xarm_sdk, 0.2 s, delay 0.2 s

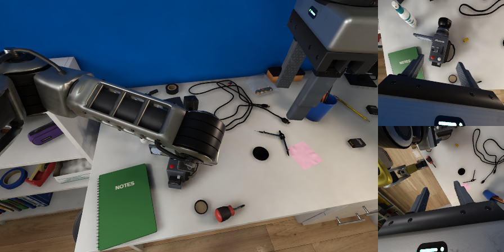R 330 -135 383, 0 1 -100, 100 -4 0, 60. L 355 27 163, 41 14 -90, -8 -98 -19, 78. Base. Head 3 50. Camera 117 4 557, 64 3 -77, 5 -100 0
right.set_servo_cartesian([329.9, -134.5, 383.4, -180.0, -0.7, 87.7])
right.set_gripper_position(464)
left.set_servo_cartesian([354.6, 26.9, 162.8, -167.9, -22.7, -9.4])
left.set_gripper_position(601)
base.move(0.0, 0.0, 0.0)
head.move(3.0, 50.0)

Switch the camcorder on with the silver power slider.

finish()
